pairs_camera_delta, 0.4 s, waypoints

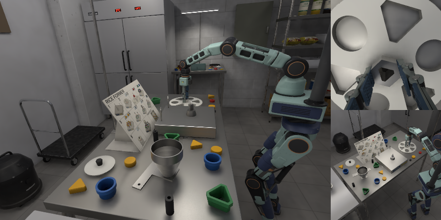R 165 -89 1410, 5 93 38, 53 -35 77, 43. Base. Camera 502, -6 -92 -38

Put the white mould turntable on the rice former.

position x=-4 y=-35 z=-29 rotation rx=+0.2 ry=-1.9 rz=-0.6 grip=-10
